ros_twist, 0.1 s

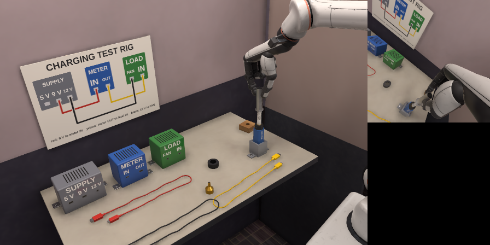R 500 -54 241, 0 0 -100, 100 -10 0, 5, tips 21 47 176, 22 83 178, 9 64 90, -14 60 80, -31 60 72. Camera -73 775 689, 66 -57 -48, -68 -73 -8

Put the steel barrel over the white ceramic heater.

twist: {linear: {x: 0.000, y: 0.000, z: 0.000}, angular: {x: 0.00, y: 0.00, z: 0.00}}
gripper: {position: 0.000}
thumb: {thumb_x: 0.000, thumb_y: 0.000, thumb_z: 0.000}
index: {index_x: 0.000, index_y: 0.000, index_z: 0.000}
middle: {middle_x: 0.000, middle_y: 0.000, middle_z: 0.000}
ring: {ring_x: 0.000, ring_y: 0.000, ring_z: 0.000}
little: {little_x: 0.000, little_y: 0.000, little_z: 0.000}
